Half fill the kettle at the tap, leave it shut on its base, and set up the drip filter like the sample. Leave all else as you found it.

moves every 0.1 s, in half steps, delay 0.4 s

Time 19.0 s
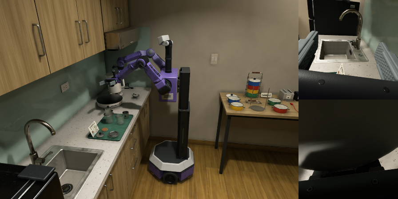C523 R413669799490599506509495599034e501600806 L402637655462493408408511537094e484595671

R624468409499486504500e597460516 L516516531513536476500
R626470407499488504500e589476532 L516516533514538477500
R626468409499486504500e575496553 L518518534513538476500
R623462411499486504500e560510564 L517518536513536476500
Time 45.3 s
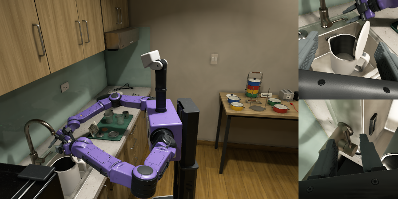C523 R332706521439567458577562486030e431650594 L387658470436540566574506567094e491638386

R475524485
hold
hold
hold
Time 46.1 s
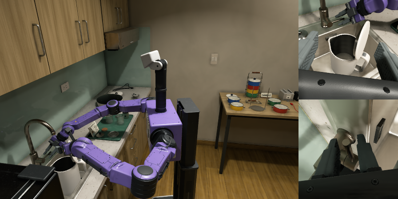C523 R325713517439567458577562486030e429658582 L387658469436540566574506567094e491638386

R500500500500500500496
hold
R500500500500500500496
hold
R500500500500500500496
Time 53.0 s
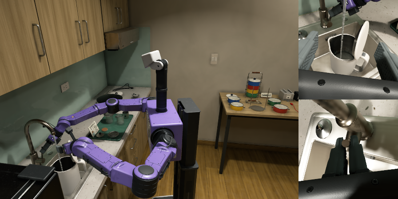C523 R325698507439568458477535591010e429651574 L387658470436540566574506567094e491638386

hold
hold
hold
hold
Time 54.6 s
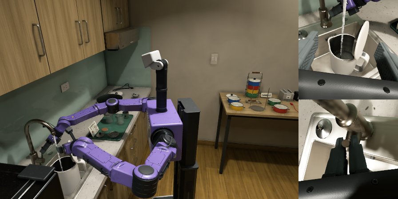C523 R325698507439568458477535591010e429651574 L387658470436540566574506567094e491638386

hold
hold
hold
hold
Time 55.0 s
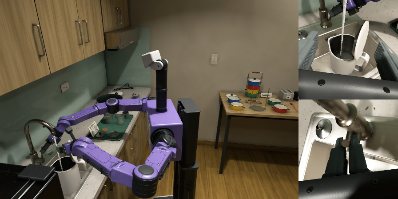C523 R325698507439568458477535591010e429651574 L387658470436540566574506567094e491638386

hold
hold
hold
hold
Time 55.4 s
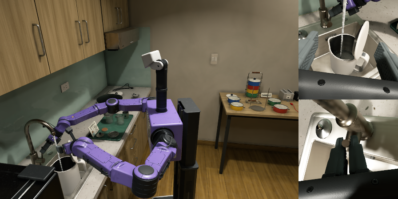C523 R325698507439568458477535591010e429651574 L387658470436540566574506567094e491638386

hold
hold
hold
hold
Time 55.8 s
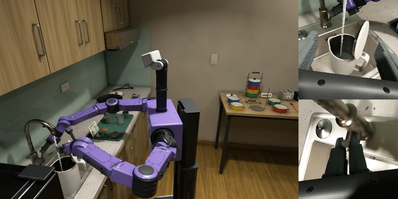C523 R325698507439568458477535591010e429651574 L387658470436540566574506567094e491638386

hold
hold
hold
hold
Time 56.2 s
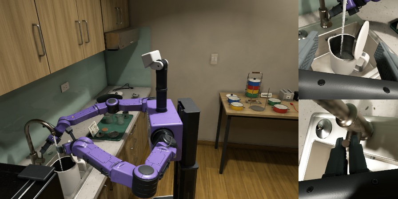C523 R325698507439568459477535591010e429651573 L387658470436540566574506567094e491638386

hold
hold
hold
hold
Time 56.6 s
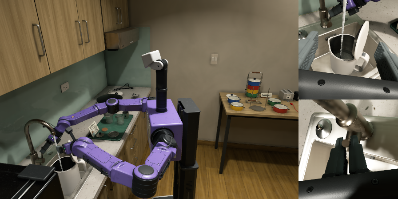C523 R325698507439568459477535591010e429651573 L387658470436540566574506567094e491638386

hold
hold
hold
hold
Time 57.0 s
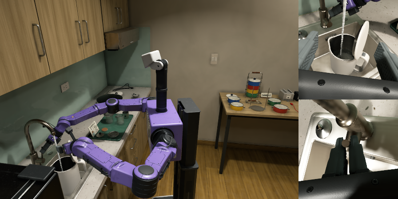C523 R325698507439568459477535591010e429651573 L387658470436540566574506567094e491638386

hold
hold
hold
hold
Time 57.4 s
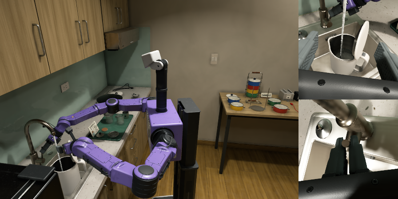C523 R325698507439568459477535591010e429651573 L387658470436540566574506567094e491638386

hold
hold
hold
hold
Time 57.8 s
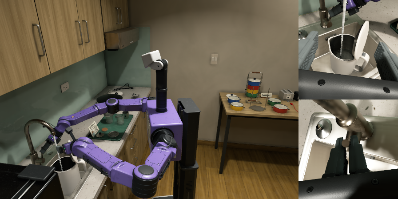C523 R325698507439568459477535591010e429651573 L387658470436540566574506567094e491638386

hold
hold
hold
hold
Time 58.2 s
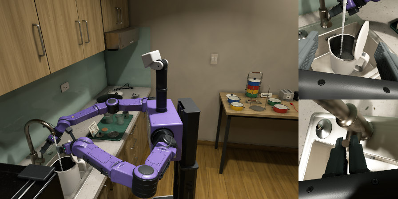C523 R325698507439568459477535591010e429651573 L387658470436540566574506567094e491638386

hold
hold
hold
hold
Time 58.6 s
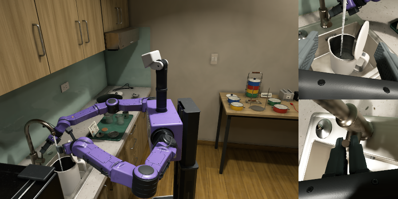C523 R325698507439568459477535591010e429651573 L387658470436540566574506567094e491638386

hold
hold
R485500500496502501500
R487500503490508497500
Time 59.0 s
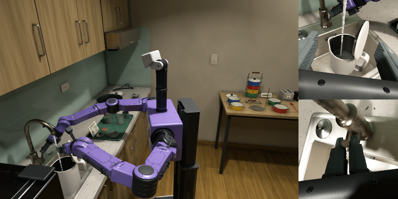C523 R325698507439568459477535591010e429651573 L387658470436540566574506567094e491638386

R486502505484514491500
R489504510475524485500
R490508516466532479500
R490512522458542472505
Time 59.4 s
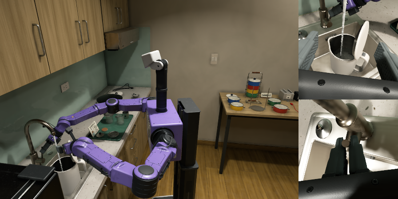C523 R325698507439568459477535591010e429651573 L387658470436540566574506567094e491638386

R490516528452550469505 L493504502
R490518528449554466500
R488520530450554464500
R488522528450554464500
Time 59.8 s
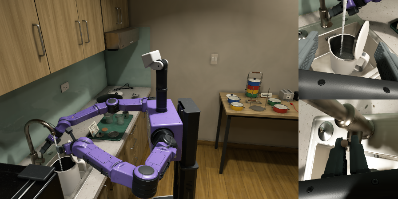C523 R326698508439567458492548588012e429651575 L388658469436540566574506567094e491638386

R487524526449554466500
R487524526447556465505
R487526524447556465500
R487530524449556466500
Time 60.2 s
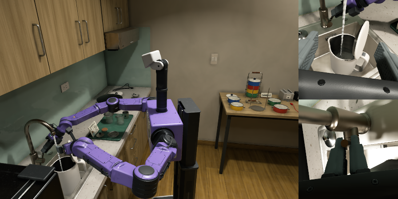C523 R326700510439567458520564574011e429652579 L388658469436540566574506567094e491638386

R488534522451554466500 L496502501
R490538520451554466500
R490544520453554467500 L496502501
R491546516457552468500
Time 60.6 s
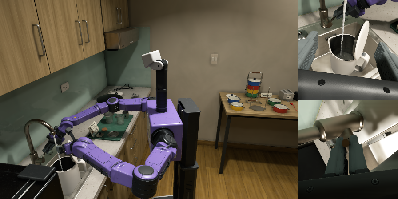C523 R326703513439567457550574545010e429653581 L387658469436540566574506567094e491638386

R492548514462546471500
R493544511469538477500
R494538507476530481500
R494530507485520488500
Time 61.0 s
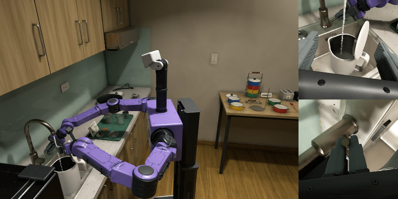C523 R326708516439566456572569506010e429656583 L387658470436540566574506567094e491638386

hold
R495516505497508495500
hold
hold
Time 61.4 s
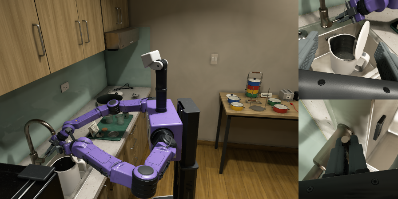C523 R326712516439566456577561484010e430659583 L387658469436540566574506567094e491638386

hold
R495516505499504498515
hold
R495512503
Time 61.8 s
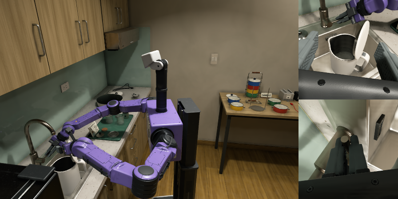C523 R326712516439566457578560483010e430659582 L387658469436540566574506567094e491638386

hold
R506492502
R516478510502498501500e501472527
R529462522505496503500
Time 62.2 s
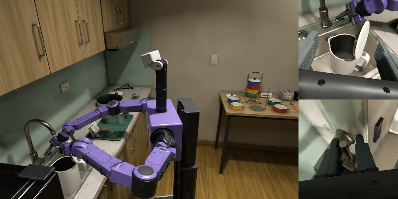C523 R325715517439567457578559482025e430660582 L386659470437540566574506567094e491638386

R550446536512490507500
R568440547520484511500
R581448553528476518500
R587462554539468525500
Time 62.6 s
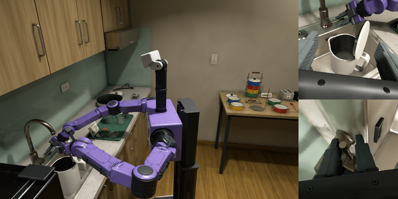C523 R327712518439567458578560482025e430657585 L387658469436540566574506567094e491638386

R587474554546462529500
R589480555551460532500
R590480557553458533500
R590480557555458533500
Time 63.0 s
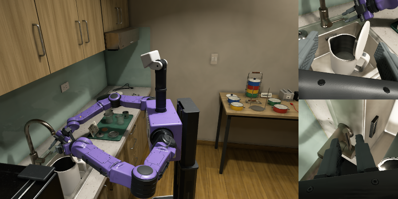C523 R336704524438567459575566494025e433645600 L387658470437540566574506567094e491638386

R590480557555458533500
R591480555555458533500
R589480553555458535500
R588480550555458535500
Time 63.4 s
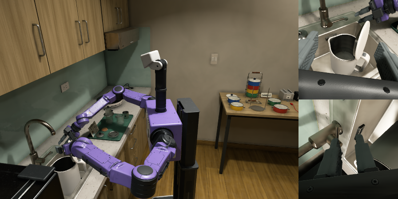C523 R349701532434566464561575527025e440637612 L387658469437540566574506567094e491638386

R582478534555458535500
R576478510555456533500
R565476474557456534500
R556476438557458536500
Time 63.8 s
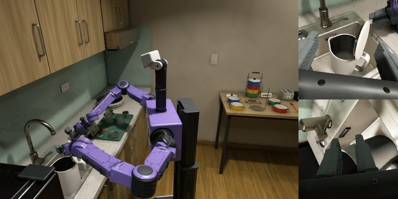C523 R362698541430564467538572559025e449632622 L387658469437540566574506567094e491638386

R546474407557458536500
R541474387555458535500e457434404
R537472375555458535500e457428383
R536474373553458535500e462430372
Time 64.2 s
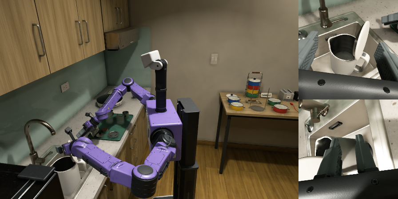C523 R374695542426560469510556583025e453627624 L387658470436540566574506567094e491638386

R527476375549460532500
R513480381544464528500
R475494398534474521500
R439506418
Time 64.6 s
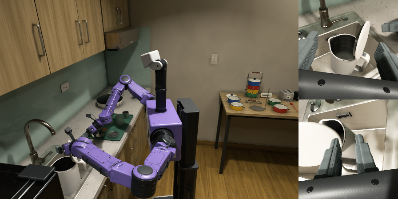C523 R380690523422554469479525595025e447617609 L387658469436540566574506567094e491638386

R409522436512492503500
R398536448505496495500
R397554458505498491500
R406568463503500488500
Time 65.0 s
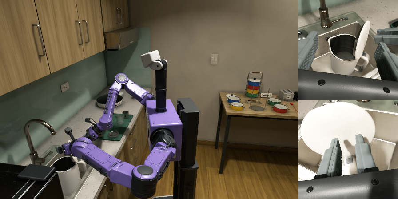C523 R379688507420550467463501593025e443612591 L387658469436540566574506567094e491638386

R421582469503500488500
R438588477503500490500e471566447
R459582485502500492500
R473568493502502494500
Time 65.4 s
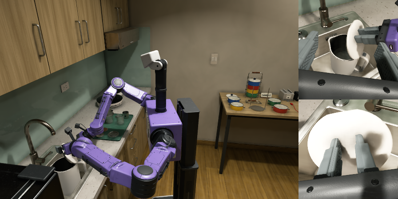C523 R364695499422554467461499592025e437620581 L387658470436540566574506567094e491638386

R486544498
R497522503
R518500511502500494500
R540488519505500489500
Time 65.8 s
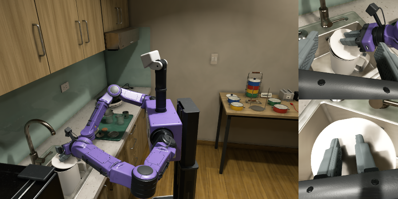C523 R356707496425558468461500592025e433629574 L387658469436540566574506567094e491638386

R565472530507500483500
R579460536510500478500
R585460539513500468500
R581472536517500461500
